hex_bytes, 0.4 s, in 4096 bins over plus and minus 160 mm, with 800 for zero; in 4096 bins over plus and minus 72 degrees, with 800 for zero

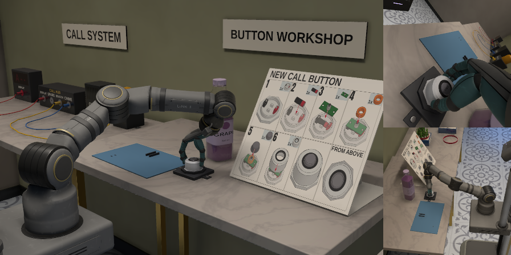R -2 473 1339, 1 100 0, -81 1 59, 45, tips 13 9 105, 21 66 105, 5 67 105. Base. Camera 513, 0 26 96, 100 1 0

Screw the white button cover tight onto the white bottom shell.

7FF8078128028049E39EE800800800800800800800800800800800800
